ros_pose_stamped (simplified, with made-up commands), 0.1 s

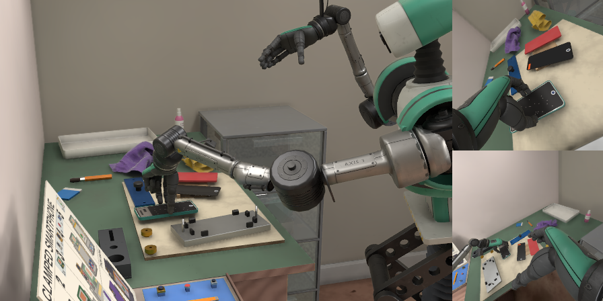R 399 -308 366, 26 73 -63, 93 -36 -4, 96, tips 15 -12 123, 21 106 124, 4 106 125, -13 107 122, -28 104 102. L 666 -31 40, 0 -1 -100, -48 88 -1, 53, tips 14 -14 124, 23 -80 125, 6 -83 125, -10 -43 57, -22 -41 52. Base. Camera 333 1301 599, 13 -95 -29, -99 -13 0
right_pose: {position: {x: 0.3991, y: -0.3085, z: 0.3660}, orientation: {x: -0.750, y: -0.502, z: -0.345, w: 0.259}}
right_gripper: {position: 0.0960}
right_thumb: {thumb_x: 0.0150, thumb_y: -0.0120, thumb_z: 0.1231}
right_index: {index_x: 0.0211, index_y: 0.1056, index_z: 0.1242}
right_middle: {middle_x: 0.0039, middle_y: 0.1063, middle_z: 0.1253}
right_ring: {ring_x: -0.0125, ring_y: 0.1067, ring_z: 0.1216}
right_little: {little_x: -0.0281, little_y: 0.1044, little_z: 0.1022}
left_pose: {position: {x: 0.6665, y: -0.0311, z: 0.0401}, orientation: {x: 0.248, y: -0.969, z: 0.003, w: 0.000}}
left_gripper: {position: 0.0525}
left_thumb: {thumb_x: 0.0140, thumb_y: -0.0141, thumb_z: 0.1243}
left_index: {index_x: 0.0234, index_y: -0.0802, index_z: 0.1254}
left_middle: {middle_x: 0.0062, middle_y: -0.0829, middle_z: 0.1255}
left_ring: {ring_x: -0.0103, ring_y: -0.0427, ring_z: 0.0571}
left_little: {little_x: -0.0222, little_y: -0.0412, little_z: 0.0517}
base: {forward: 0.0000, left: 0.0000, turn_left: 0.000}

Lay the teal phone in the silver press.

right_pose: {position: {x: 0.3984, y: -0.3082, z: 0.3662}, orientation: {x: -0.750, y: -0.502, z: -0.345, w: 0.258}}
left_pose: {position: {x: 0.6496, y: -0.0225, z: 0.0678}, orientation: {x: 0.250, y: -0.968, z: 0.003, w: 0.000}}
left_gripper: {position: 0.0378}
left_thumb: {thumb_x: 0.0162, thumb_y: -0.0359, thumb_z: 0.1203}
left_index: {index_x: 0.0225, index_y: -0.0721, index_z: 0.1247}
left_middle: {middle_x: 0.0061, middle_y: -0.0708, middle_z: 0.1225}
left_ring: {ring_x: -0.0104, ring_y: -0.0426, ring_z: 0.0574}
left_little: {little_x: -0.0215, little_y: -0.0413, little_z: 0.0523}
base: {forward: -0.0001, left: 0.0000, turn_left: 0.000}
